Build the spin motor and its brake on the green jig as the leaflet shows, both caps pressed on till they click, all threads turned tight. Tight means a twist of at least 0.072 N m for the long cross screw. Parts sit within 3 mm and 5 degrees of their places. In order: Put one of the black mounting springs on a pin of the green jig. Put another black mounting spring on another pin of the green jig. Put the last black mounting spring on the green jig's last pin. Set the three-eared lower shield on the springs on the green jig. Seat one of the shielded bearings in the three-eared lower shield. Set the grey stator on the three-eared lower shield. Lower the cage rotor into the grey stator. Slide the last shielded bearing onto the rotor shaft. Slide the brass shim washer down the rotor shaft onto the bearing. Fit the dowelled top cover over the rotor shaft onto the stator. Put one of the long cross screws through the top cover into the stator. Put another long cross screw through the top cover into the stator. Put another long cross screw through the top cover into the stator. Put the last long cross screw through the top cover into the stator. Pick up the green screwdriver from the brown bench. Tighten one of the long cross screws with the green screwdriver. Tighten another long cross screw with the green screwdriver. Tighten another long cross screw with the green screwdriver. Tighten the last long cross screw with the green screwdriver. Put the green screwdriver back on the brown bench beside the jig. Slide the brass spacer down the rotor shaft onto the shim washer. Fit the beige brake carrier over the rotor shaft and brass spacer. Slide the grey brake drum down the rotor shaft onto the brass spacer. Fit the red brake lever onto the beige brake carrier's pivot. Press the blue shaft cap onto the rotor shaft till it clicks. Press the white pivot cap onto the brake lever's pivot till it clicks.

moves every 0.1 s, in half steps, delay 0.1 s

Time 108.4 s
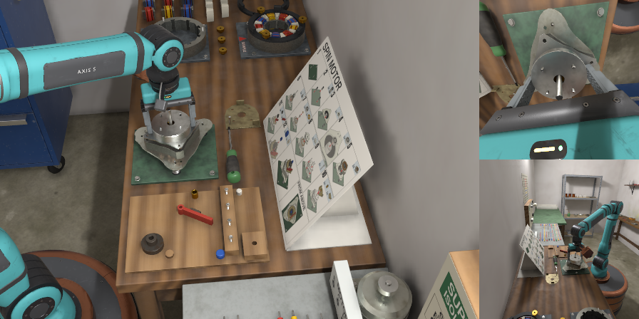C546 R455728497500600500402500478095

R497510499
R499496498
hold
hold
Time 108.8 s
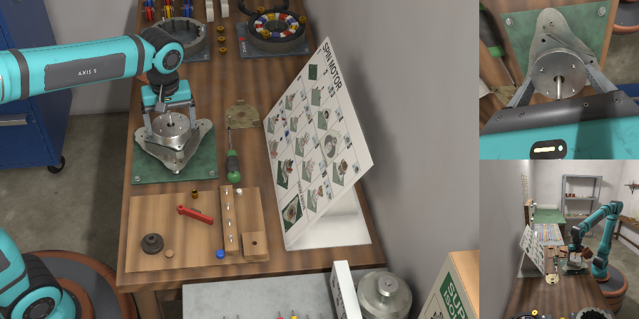C546 R455729497500600500402500478095

hold
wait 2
R498498501
R498502501
R497506499
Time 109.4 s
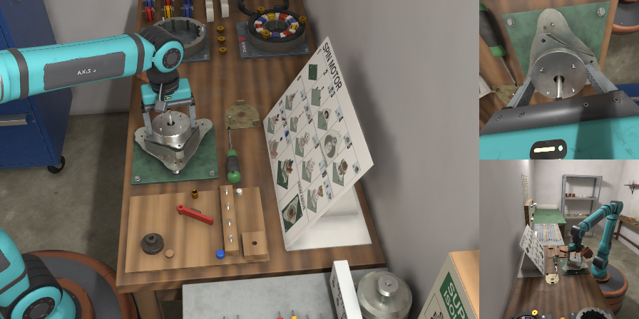C546 R455728497500600500402500478095

R497508499
R497508499
R500496500
hold
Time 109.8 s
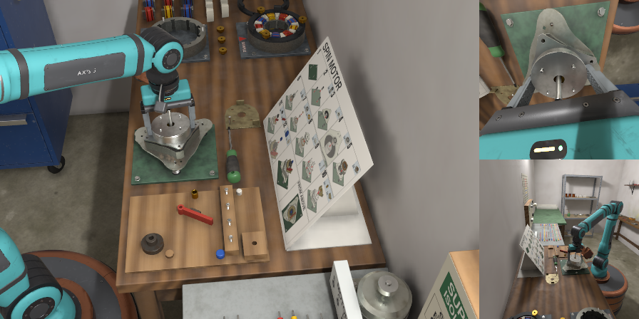C546 R455729497500600500402500478095

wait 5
R499496498
hold
hold
R497498499
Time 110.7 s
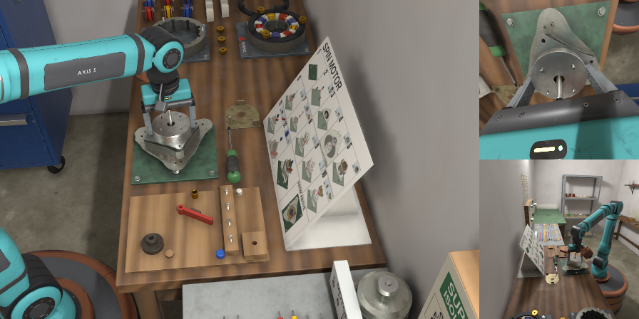C546 R455729497500600500402500478095

R497500499
R498504501
R498506501
R498506501
hold
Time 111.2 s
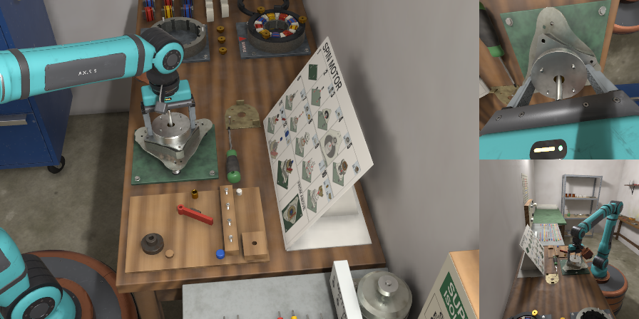C546 R455730498500600500402500478095

hold
hold
R498498496
R498496496
hold
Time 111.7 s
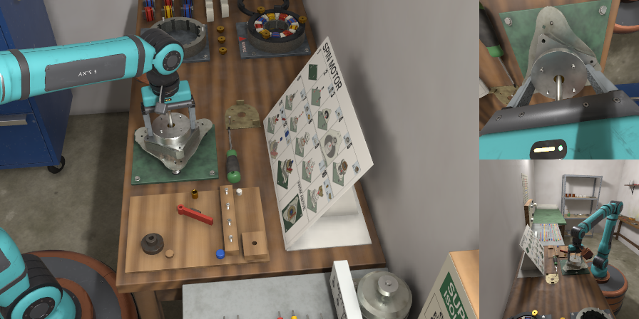C546 R455730498500600500402500478095

hold
R497498499
hold
hold
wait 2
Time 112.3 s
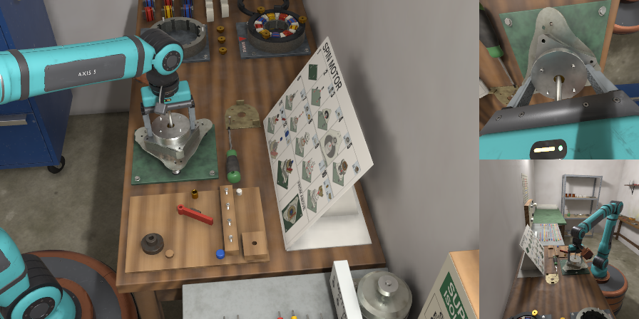C546 R455730497500600500402500478095

R499498498500500500513
hold
hold
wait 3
R497498499500500500478
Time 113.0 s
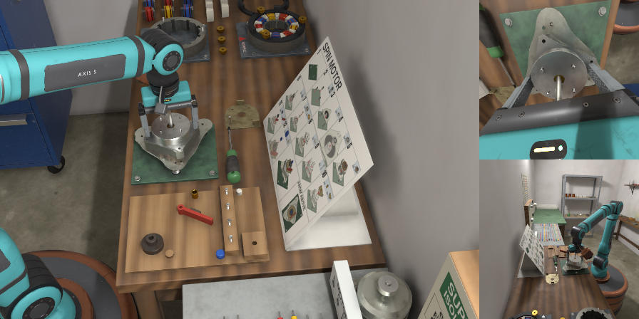C546 R455730497500600500402500478108

hold
hold
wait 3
R499498498500504500500
R499496498500506500500
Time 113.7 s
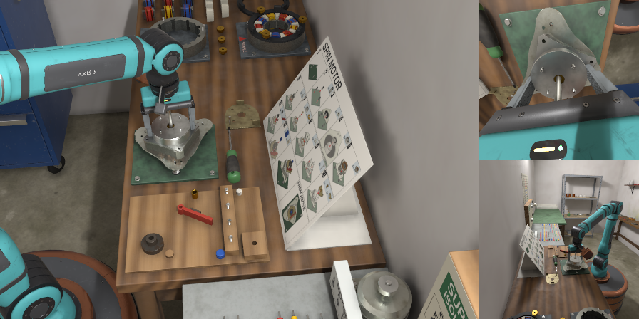C546 R455730497500600500402500478095

R499498498500506500500
hold
hold
hold
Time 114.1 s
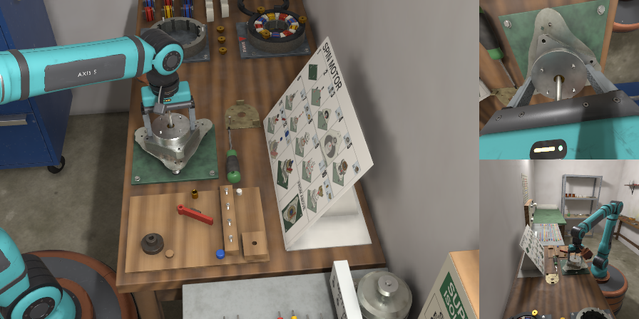C546 R455730497500600500402500481095

hold
R499498498500500500513
hold
hold
hold
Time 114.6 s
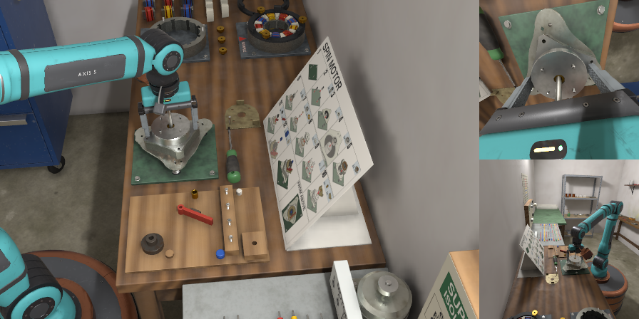C546 R455730497500600500402500481108

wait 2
R497482499
R501460497500502500493
R510432487500508500500
R521416473500516500482
R534428454500528500500
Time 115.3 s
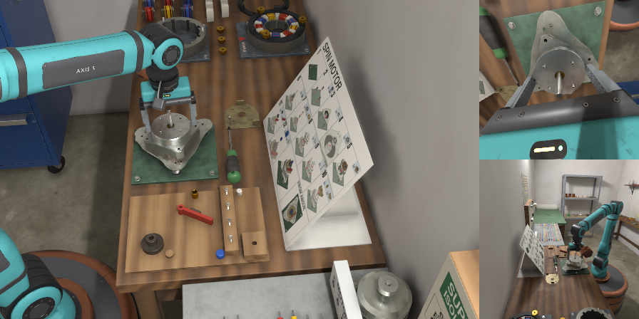C546 R455725497500600500401500483101

R545452438500538500487
R554478430500544500500
R557492426500546500488
R557498426498546501500
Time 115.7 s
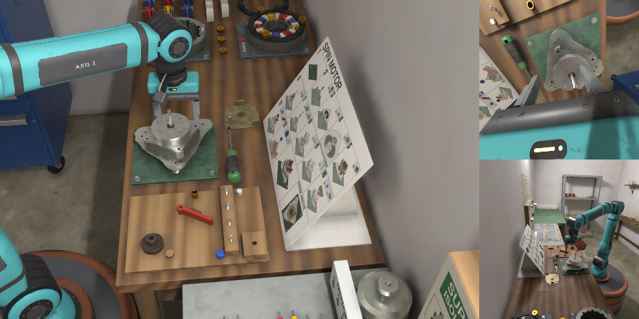C546 R462715488500600501400500502076

R557500426497546499487
R557500426497546499500
R556498425499546498488
R554498425499546498500
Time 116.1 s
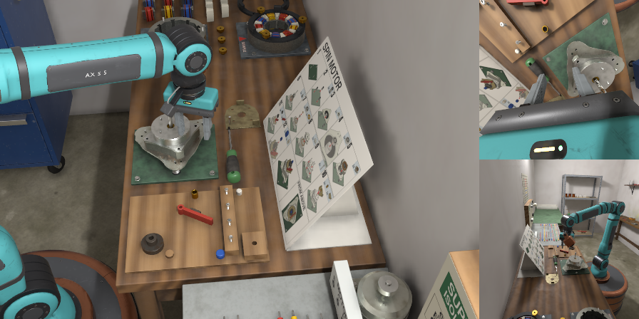C546 R473715476499600500404499529051

R554500425499546498488
R557508426497546499500
R556522429497544499495
R545554443499536498500
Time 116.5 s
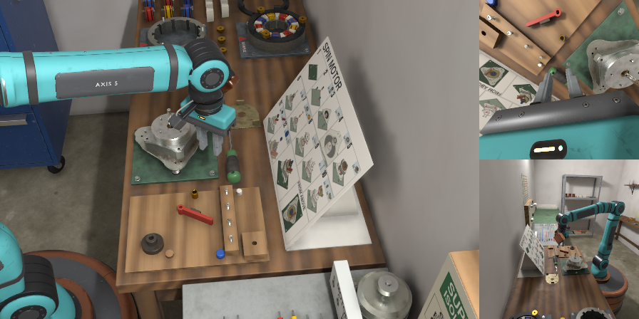C546 R482716463500600500416499554027

R531584458499526498500
R515588476
R506572489
R500544496
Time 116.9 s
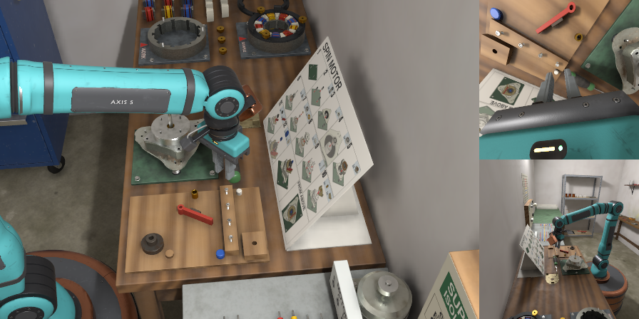C546 R489727455500600500427500568022

R497522499
R498510501500500500500
R498502501
hold
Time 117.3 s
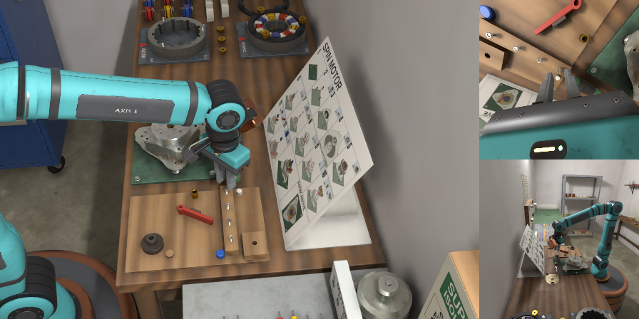C546 R489733455500600500427500568022

hold
R498508501
R498520501
R500530500
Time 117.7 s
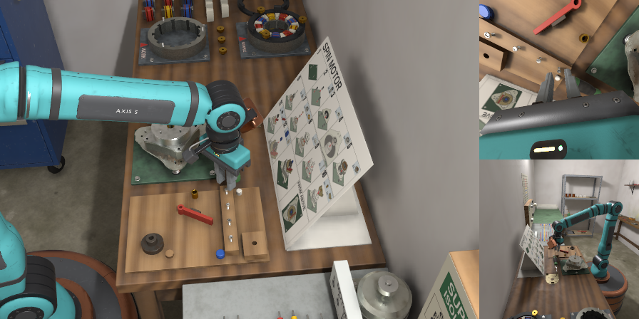C546 R489734455500600500427500568022

R500528500
R499520498
R497508499
hold
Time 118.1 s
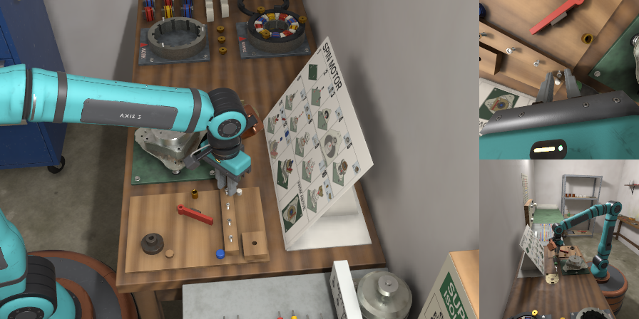C546 R489739455500600500427500568022

hold
R498498501500500500478
hold
hold
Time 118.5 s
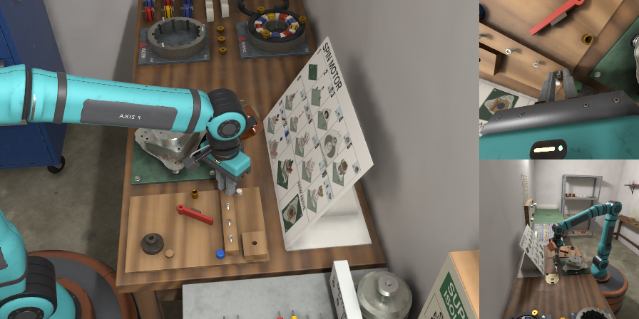C546 R489739455500600500427500568008

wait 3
R497478499
R497454499
R498416501
R495390509500504500500
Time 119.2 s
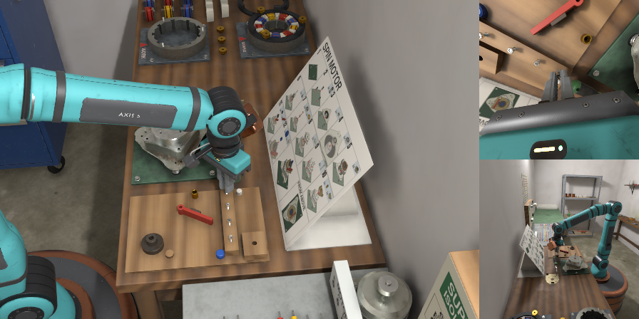C546 R489736455500600500427500568008

R485384535500510500500
R473394567500518500500
R460420597500526500500
R451444616500530500500
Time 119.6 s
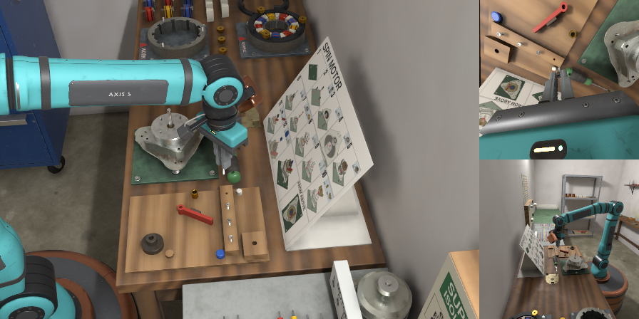C546 R487718460500600500430500572008

R447462627500532500500
R446470629502534499500
R445474632503534501500
R445484627503534501500
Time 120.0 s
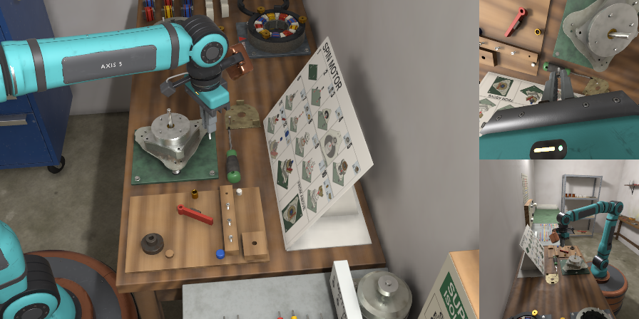C546 R479710480500600499445501583008

R453520611503528501500
R462558587503522501500
R476576554503514501500
R487570525
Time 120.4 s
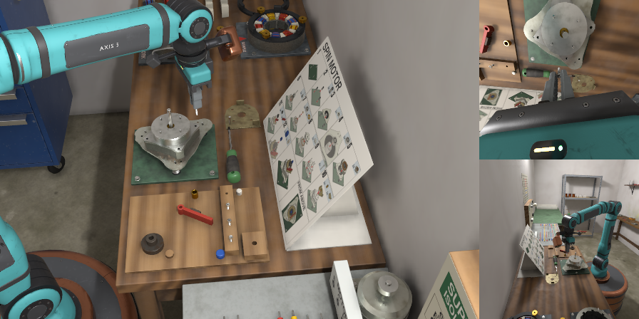C546 R471712500500600500460500592008

R494546507
R497526499
hold
R499504498
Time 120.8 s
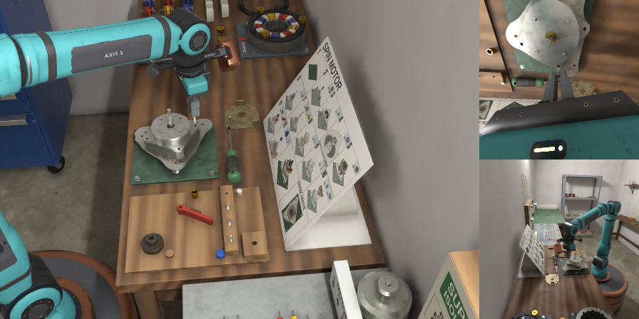C546 R469722503500600500463500593008

hold
hold
hold
R499500498
R499504498
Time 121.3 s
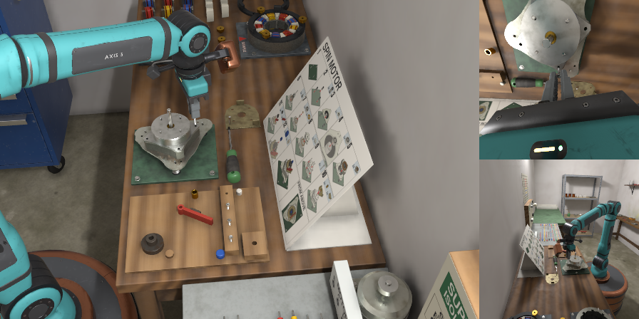C546 R469722503500600500463500593008

R497508499
R497510499
R497512499
R500512500
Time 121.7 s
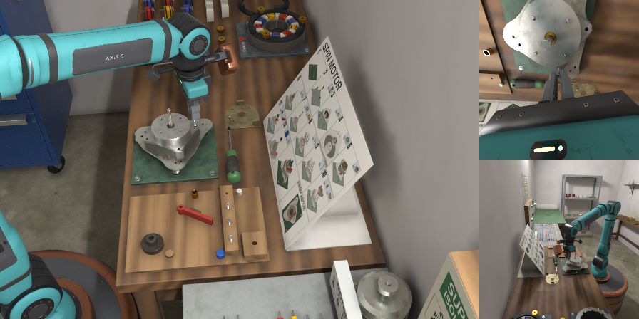C546 R469724503500600500463500593008

R500512500
R499512498
R499512498
R499512498
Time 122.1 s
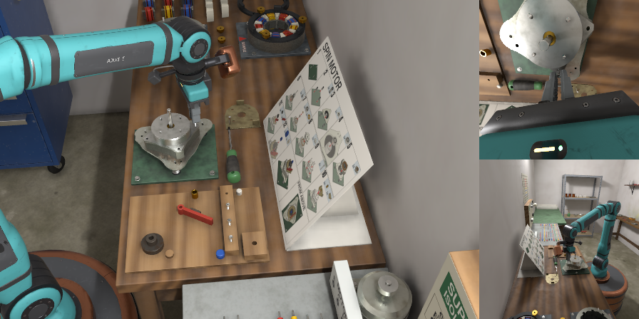C546 R469726503500600500463500593008

R499512498
R497512499
R497512499
R497512499
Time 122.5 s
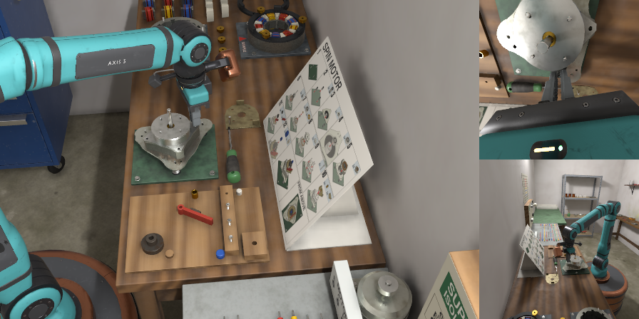C546 R469729503500600500463500593008

R499512498
R499510498
R499506498
R499498498
